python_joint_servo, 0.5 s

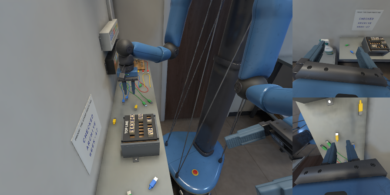R joints -17 6 107 0 -113 128, 446 -101 130, 0 0 -100, 93 -36 0, 30. L joints 67 2 119 67 -101 109, 402 455 292, 84 -33 -42, -43 -89 -16, 94. Torso joints 803. Base. Camera 620 514 552, -32 -74 -59, -91 42 -3
right.servo_j([-0.303, 0.109, 1.872, 0.004, -1.976, 2.238])
right.gripper.move(0.030)
left.servo_j([1.168, 0.032, 2.076, 1.178, -1.764, 1.900])
left.gripper.move(0.094)
torso.move(0.803)
base.move(0.000, 0.000, 0.000)

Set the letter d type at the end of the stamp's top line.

right.servo_j([0.006, -0.088, 2.060, -0.001, -1.971, 1.928])
left.servo_j([1.167, 0.032, 2.076, 1.176, -1.763, 1.901])
